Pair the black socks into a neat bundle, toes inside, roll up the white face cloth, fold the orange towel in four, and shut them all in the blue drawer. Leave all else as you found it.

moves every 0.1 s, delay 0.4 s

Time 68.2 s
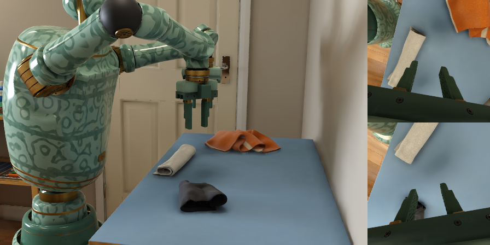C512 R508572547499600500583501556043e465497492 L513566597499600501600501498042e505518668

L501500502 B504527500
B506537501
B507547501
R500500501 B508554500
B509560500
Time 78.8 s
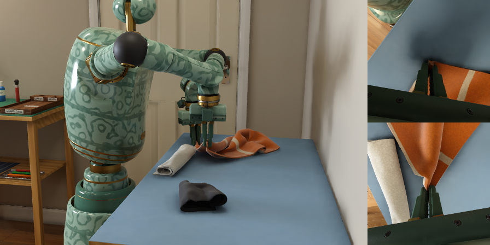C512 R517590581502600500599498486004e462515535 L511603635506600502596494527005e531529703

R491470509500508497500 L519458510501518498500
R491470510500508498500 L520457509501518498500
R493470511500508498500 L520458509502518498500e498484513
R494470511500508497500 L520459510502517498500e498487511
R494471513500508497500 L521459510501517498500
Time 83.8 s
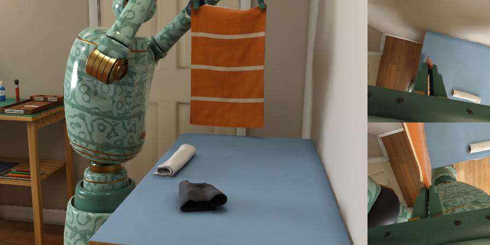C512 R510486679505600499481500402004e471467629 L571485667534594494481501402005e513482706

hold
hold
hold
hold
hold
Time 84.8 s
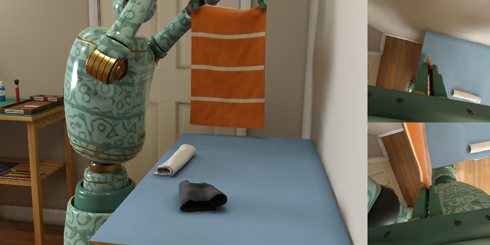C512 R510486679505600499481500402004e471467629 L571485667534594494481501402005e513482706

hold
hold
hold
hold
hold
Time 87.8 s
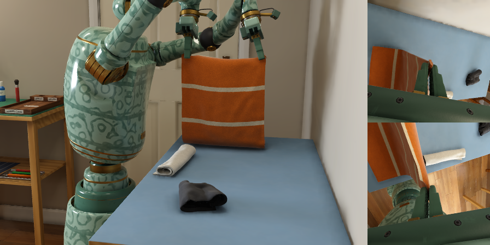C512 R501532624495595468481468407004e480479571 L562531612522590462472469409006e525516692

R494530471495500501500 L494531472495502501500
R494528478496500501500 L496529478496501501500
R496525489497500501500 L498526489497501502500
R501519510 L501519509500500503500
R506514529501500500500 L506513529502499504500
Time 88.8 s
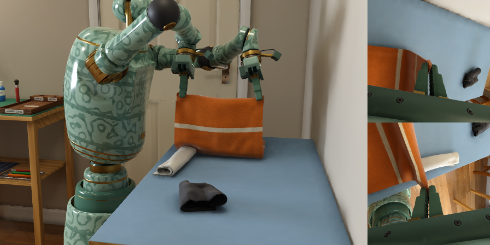C512 R499561611492590458482457411004e489494567 L560560599513588454473459413006e526534690

R508517539505500499500 L507517540506499506500
R508518540505500499500 L507517541506499506500
R507517537505500499500 L506517539506500506500e505504524
R504510524 L504510524504500504500
L501502509
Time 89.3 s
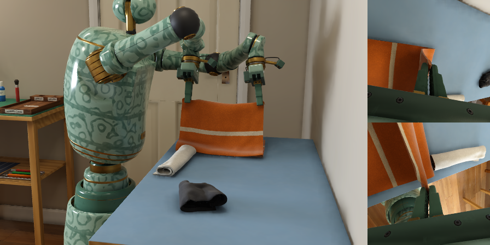C512 R503569633493593464482464409004e502501583 L564569620505593463477465409005e532539705

hold
hold
R500500501
hold
hold
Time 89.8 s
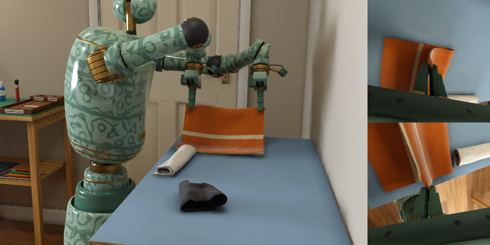C512 R505575645494595469482468407004e506506591 L566574633499595469480469407005e533541712

R500499501
hold
hold
hold
R501511509499501499500 L500511505499501501500
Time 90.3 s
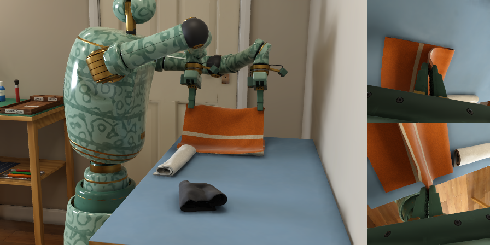C512 R505575645494595469482468407004e506506591 L566574633499595469480469407005e533541712

R503522518498503499500 L501522511498503502500
R504527522497504499500 L502528515497504502500
R503526521497504499500 L502526515497504502500
R503525519497503499500 L501525513497503502500
R503524517497502499500 L501524513497502501500
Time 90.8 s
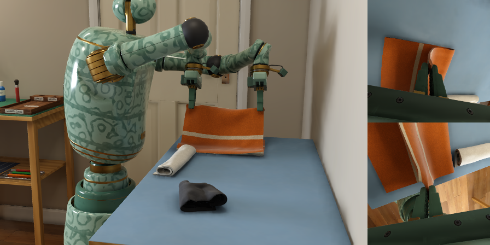C512 R506579648494595468481467408004e508509597 L566578634498595468479468408005e533544714

R503522515498501500500 L502522512497501501500
R503520513498501500500 L502520512
R503519511 L502519511498500500500
R502519511498500500500 L502519511498500500500
R502519512498500500500e500518517 L503519512498500500500
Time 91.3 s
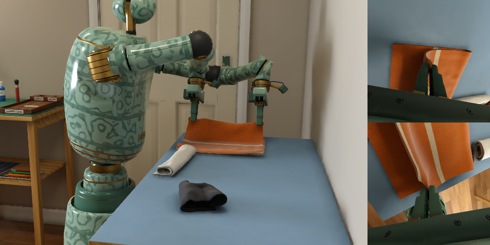C512 R508593658493592462476462411004e511518611 L568592642493593463475462411005e531555722

R502518511498500500500 L502518511498500500500
R501511506 L501511507
R500503502
hold
hold
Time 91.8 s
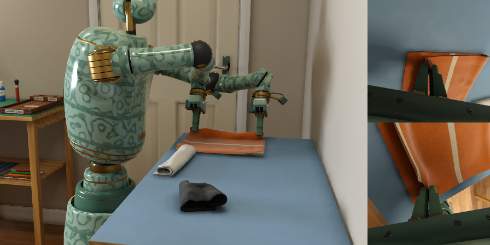C512 R509603665492591459476458412004e511527621 L569603648492591459475459412005e529562728

hold
hold
hold
R499499499
hold
hold
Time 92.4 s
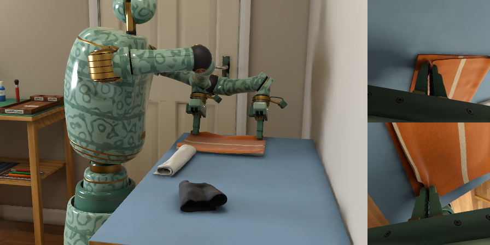C512 R510605666492591459476458413004e511527621 L569604649492591459475458413005e529563728

hold
R500498501500500500512 L500498501500500500511
R500497502500500500528 L500497502500500500527
R500496502 L500497502
R500493502499500500506 L500494502500500500506
R500477501 L499477502
R499462500501499500500 L497461503500499500500
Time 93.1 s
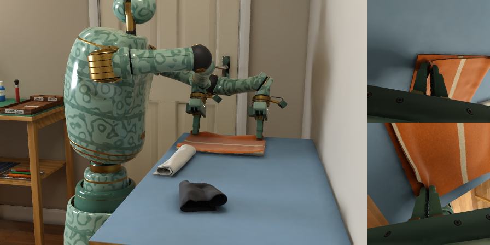C512 R510605666492591459476458412022e511527621 L570604649492591459475458413030e529562728

R497466495504495500500 L493464504503494501500
R496479491507489501504 L489478504507489502504
R497488489508485502500 L486488504509486502500
R497491488509484502500 L484491504510484502500
R496492487509484502500 L482491505510484502500
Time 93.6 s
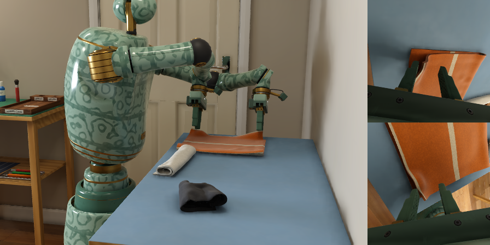C512 R510593666493591459477459412038e510518618 L569593651493591459477459412038e531556731

R495492486509484502503 L482491505510484502503
R495492486509484502500 L483492505510484502500
R496492486510485502500 L483492506510484502500
R496493486510485502500 L482492505510485502500
R495494486509484502504 L482492505509485502504
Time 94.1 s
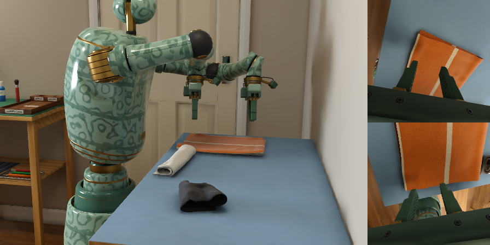C512 R508587660499597474504474404045e510514602 L561587653499597474504474403045e533547733

R495495486509484502500 L482493505509484502500
R496495486509484502500 L481494505509484502500
R495495484506483501500 L478494504507483502500
R494496482502483500500 L474495505503482501500
R494497482500482500500 L472497507501482500500
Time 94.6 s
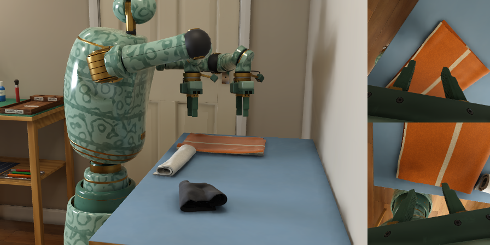C512 R506584652501600492534492406049e507515583 L551583657501600492533492406049e534536731

R495498482500482501503 L471498507500482500503
R495498481500482501500 L471498505500481501500
R494499481499481500500 L470499505500481501500
R494499481499481500500 L470500505500482501500
R494499481500482500500 L470499506500482500500
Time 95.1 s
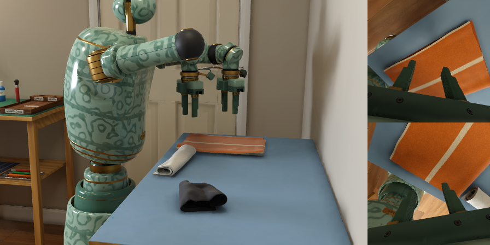C512 R503582643500600500563500422049e501514570 L538581660501600500562500422049e534527733

R494500481500482500500 L470499505500481500500
R494500481499481500500 L470499505500481501500
R494499481499481500500 L470499506499482501500
R494499483500483500500 L472499506499483500500
R496500489500490500500 L483499503500489500500
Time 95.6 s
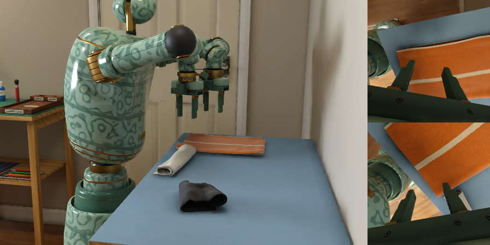C512 R501581633500600500586500448052e494512560 L522581663501600501586500448052e533520735

L494500500
hold
hold
R499503500 L499503500500500500500
R500521498499498499500 L496521497500498499500
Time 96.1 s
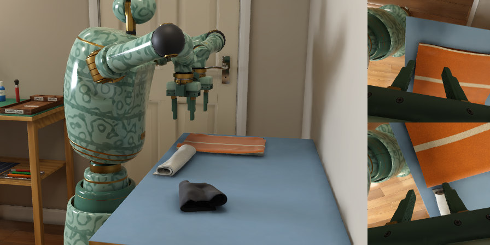C512 R498581624500600500596500473052e488511554 L510581666501600500596499474052e532515734

R501541497499495497500 L493541495500496497500
R501550496499494496500 L492551494499495496500
R500549496499495496500 L492550494499495497500
R500538498500497498500 L495538497499496498500
R500525499 L498525499
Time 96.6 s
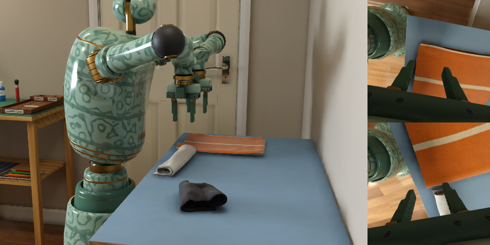C512 R498588624501600499597499476052e490516554 L509587665501600500597499476052e533520731

R499512500 L499513500
R499505500 L500506500
L500504500
R499503500
R499502500500500501500 L499502500
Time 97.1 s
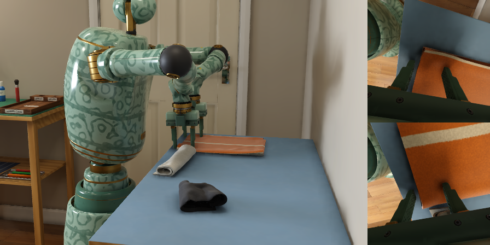C512 R499608623505600499598495482052e493526556 L506607663505600499598495482053e535532726

hold
hold
R499502500500500502481 L500502500500501501481
R501502499 L501502500
R501502499500500501470 L501502500501500502490
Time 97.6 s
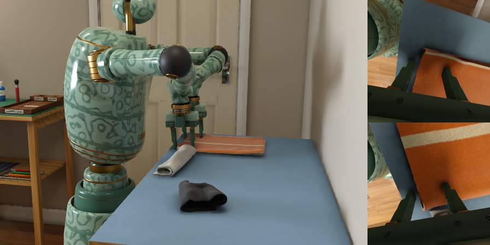C512 R499608623507600499598493482052e493526556 L506607663506600499598494482053e535532726

R501503499 L502503500501500502490
R501503499500500501492 L502503500500500501490
R502503499500500502493 L502502500500500501490
R502503499500500501495 L502502500500500501492
R502502499500501501495 L501502500500500501492
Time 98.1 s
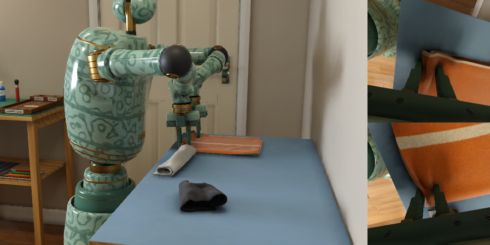C512 R500607623507600499598493482015e493525556 L507607663506600499598494482024e535532726

L501503501501500500494
R501502499500500500500 L501503501501500500495
hold
hold
hold
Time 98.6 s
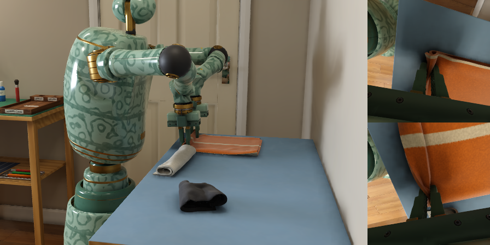C512 R500607622505600499598495482008e493525555 L508607662505600499598495482009e535532726

hold
R508488499500501501500 L509489498500500501500
R515475498 L516475496500500502500
R519469497500501501500 L519469496
R521469497500500502500 L520468496500500502500
R524471496501500503500 L524471495501500503500
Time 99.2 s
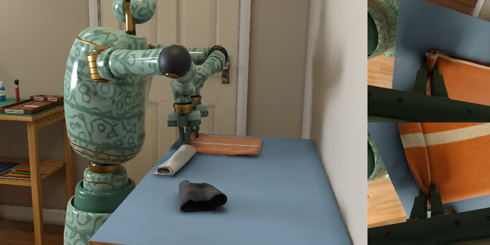C512 R500607622505600499598495482008e493524555 L508606662505600499598495481008e535530727

R528475495501500505500 L528475494501500505500
R531479494501500506500 L531479494501500506500
R532482494501500506500 L533482495501500506500
R534487494501500506500 L535488494501500506500
R537493493501500506500 L537494493501500506500
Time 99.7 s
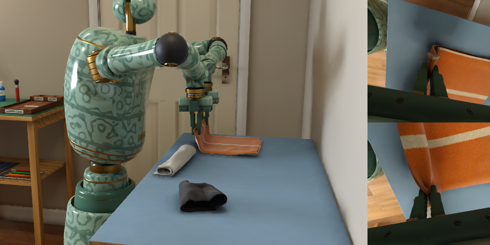C512 R513591620501600500598499481008e490515554 L520591660501600500598499481007e534521730

R538501492501500506500 L538501494501500506500
R536506493501500506500 L535506495501500506500
R522505496 L521505497
R507502498 L507502499
R499500499500501500500
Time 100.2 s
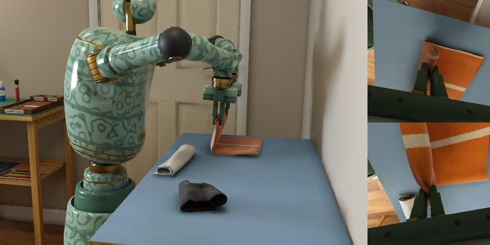C512 R532584617489599502598511482008e495514561 L539584656488599502598512482007e534522726

L499500500500500500500
hold
hold
hold
R511508498500500502500 L512508498501500502500
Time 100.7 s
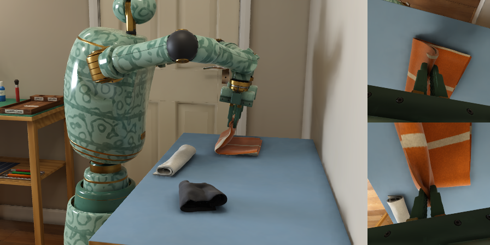C512 R540586615485599503597516481008e497515564 L547585655485599503597516482007e534524722

R524516495501501504500 L525516495501501504500
R528521494501501506500 L530521494501501505500
R526520494501501505500 L527520495501501505500
R522520495500501503500 L522520496501501503500
R518521495500501502500 L519521496501501502500
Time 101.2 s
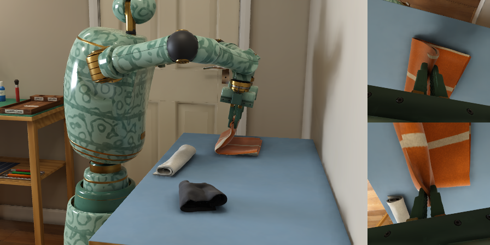C512 R543588615483598503597518481008e500518567 L551588654482598503597518481007e534528718

R515522496500500502500 L516522497
R511521497 L512520498501500501500
R506513498 L506512500
R501504499500500500500 L501504501500500500500
L500501501
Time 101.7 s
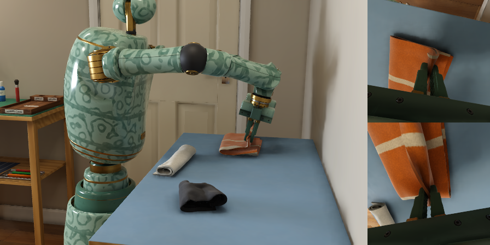C512 R556600612475597505594526480008e507528578 L564599651475597505595526480007e531538702

hold
R500502499500500500510 L501501500500500499507
R501501498499500499507 L502499500
R503500498499500498521 L503497500500500498515
R503497499499500497500 L503496499500500497500
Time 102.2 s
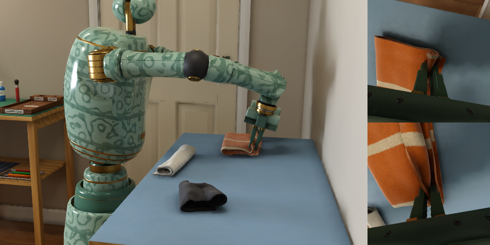C512 R558604612474596506594526480008e508530581 L566604650474596505594527480007e529541698

R503495500499500496518 L503495499499500496504
R503489500499500493500 L503489499498500493500
R501481500498500490500 L502481499498500489500
R496472501497500487500 L496473501497500487500
R490468502497500486504 L490468502497500486504
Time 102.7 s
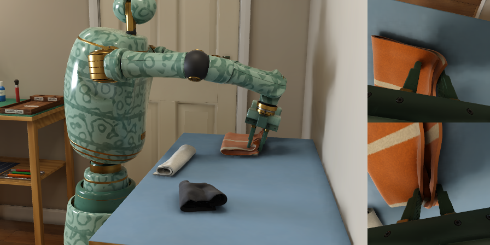C512 R559604611478597504595523480033e508529580 L568603650477597505595523480033e530540700

R482467504498500490500 L482467503498500491500
R475467506499500496503 L475467504499500497503e500472521
R470467507 L470467505
R466467508500500501504 L466466506500500501504
R463467508 L464466507
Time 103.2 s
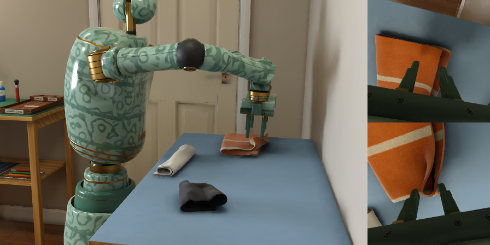C512 R557591612498600500598502479037e500517568 L566591651499600501598501480037e534528717

R464468508 L464467507
R476478505 L475478505
R490491502 L490491502
hold
hold
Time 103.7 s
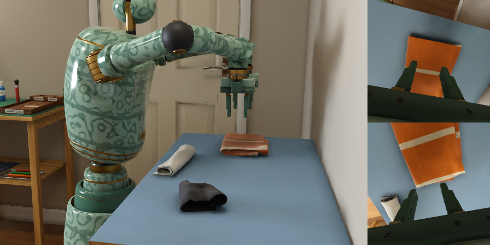C512 R540573615501600499598499479044e491506560 L549573654501600500598499480044e532513726

hold
hold
L499499500
L499499499
hold
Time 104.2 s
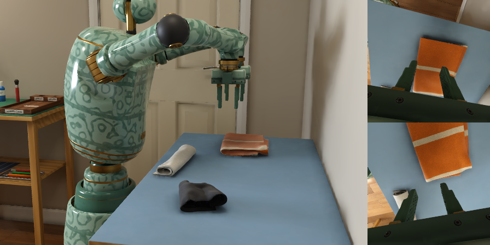C512 R536570616500600500598500479044e491504560 L545569655500600500598501480044e531511727

hold
hold
hold
B498498501
B496495503
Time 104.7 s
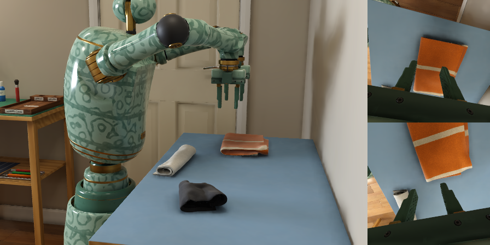C512 R536570616500600500598500479044e491504560 L544569655499600500598501480044e531511726

B494491504
B491488506
B489485508
B487482509
B485478510
B483475512
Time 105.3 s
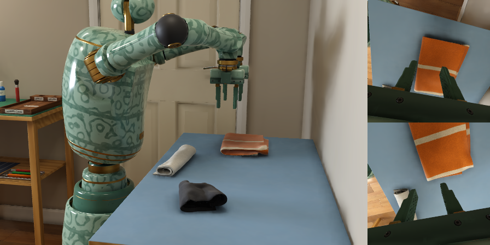C512 R534570615500600499598500480044e489504558 L542569654499600500598501481044e527511725

B481473513
B478470514
B477467516
B476465517
B474463518
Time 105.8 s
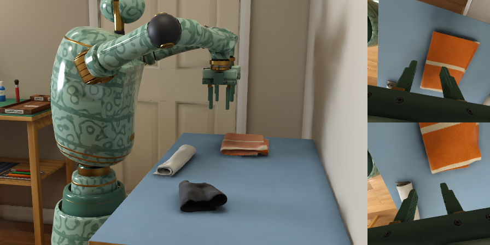C512 R526570609500600499599500484044e483504550 L533569649499600500599501484044e515511719

B472460519
B471458520
B470457521
B469456522
B468454522
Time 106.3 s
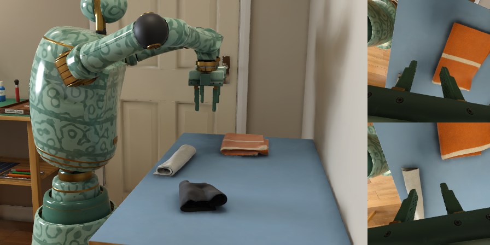C512 R514570600500600499600500490044e474504538 L518569640499600500600501491044e494511708

B467453523
B467452523
B466451523
B466451524
B466451524
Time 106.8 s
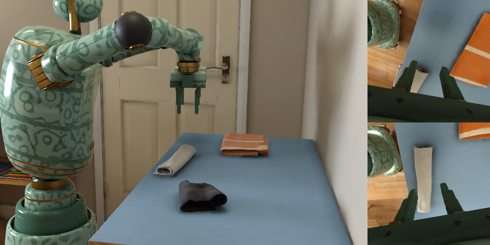C512 R499570587500600499600500498044e464504521 L499569627499600500600501499044e470511692

B466451523
B466452523
B467452523
B467452523
B468453523
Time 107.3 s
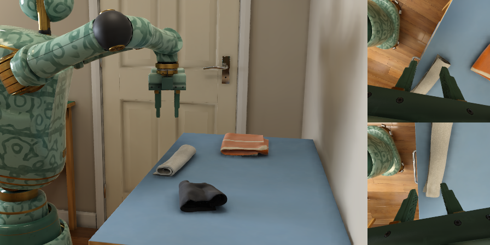C512 R483570571500600499600500507044e454504502 L480569610499600500600501508044e446511673

B469455522
B469457521
B470458520
B472459519
B473461519
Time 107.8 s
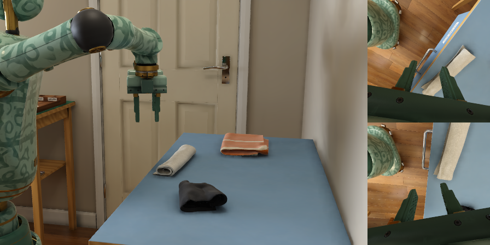C512 R470569554500600499599500516044e447504484 L463569593499600500599501516044e424511653

B475464518
B477467516
B478469515
B480471514
B482474513
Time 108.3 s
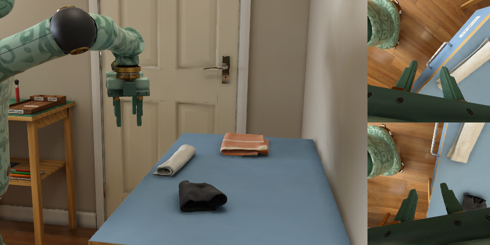C512 R459570539500600499597500523044e442504467 L450569577499600500597501524044e406511635

B484477511
B486480509
B488483508
B490487507
B492490505
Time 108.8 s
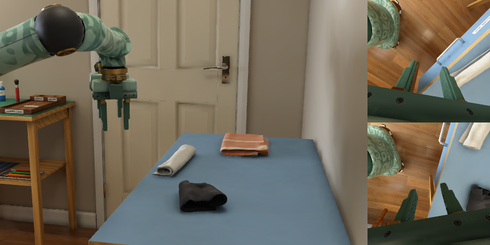C512 R453570527500600499596500528044e439504456 L441569565499600500596501529044e395511621

B495493503
B497496502
hold
hold
hold
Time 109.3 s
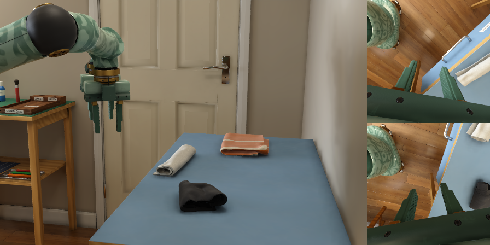C512 R450570522500600499595500531044e438504450 L437569560499600500595501531044e390511615

hold
L502510505500504494500
L504521512499508488500
L504526515499509485500
L504526515499509485500
